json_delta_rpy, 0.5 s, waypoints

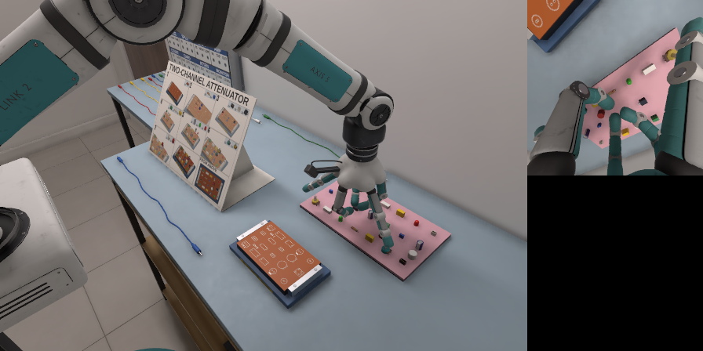R 673 -203 867, -1 -1 -100, 100 -1 -1, 14, tips 0 -15 133, 113 -37 129, 9 12 133, -9 12 133, -113 -37 129. Base. Camera 199 -526 1403, 47 64 -61, 77 -63 -7

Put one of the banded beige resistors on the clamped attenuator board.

{"arm": {"position": {"x": 0.2, "y": 41.3, "z": -0.3}, "rotation": {"roll": 0.1, "pitch": 0.0, "yaw": 0.0}, "grip": 0.10, "thumb": {"thumb_x": 0.0, "thumb_y": -0.1, "thumb_z": 0.4}, "index": {"index_x": 0.0, "index_y": 0.3, "index_z": 0.5}, "middle": {"middle_x": -0.1, "middle_y": -0.1, "middle_z": 0.0}, "ring": {"ring_x": -0.3, "ring_y": -0.1, "ring_z": -0.2}, "little": {"little_x": 0.0, "little_y": 0.3, "little_z": 0.5}}, "base": {"forward": 0.7, "left": -38.0, "turn_left": 0.0}}
